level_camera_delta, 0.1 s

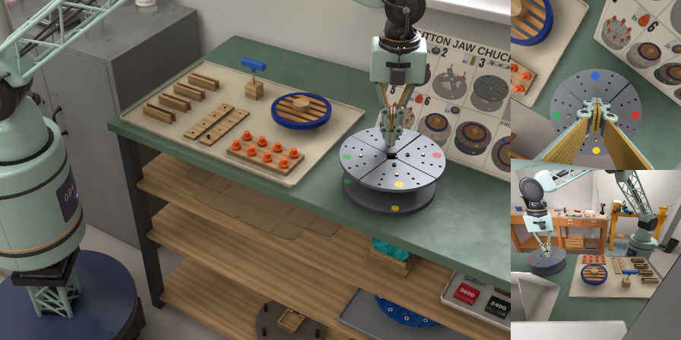R 295 898 1257, 1 100 -4, 99 -2 -16, 0. Base. Camera 1025, -2 62 78, 100 4 0

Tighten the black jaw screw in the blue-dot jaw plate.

R500500500500542499500 B500500500
